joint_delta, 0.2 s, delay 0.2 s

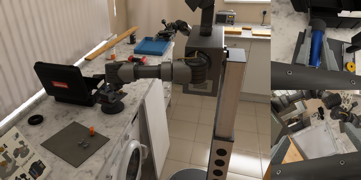R joints -2 58 35 135 -53 46 -89, 337 -275 1357, 14 99 -7, 97 -15 -17, 110. L joints 87 11 -110 97 -46 -51 -32, 635 14 1099, 74 -20 -64, -26 -96 0, 21. Torso joints 925. Base. Camera 7 1314 1927, 28 -82 -51, -95 -29 -5

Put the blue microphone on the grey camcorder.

R502501498499500500500500 L499495497476519515479491
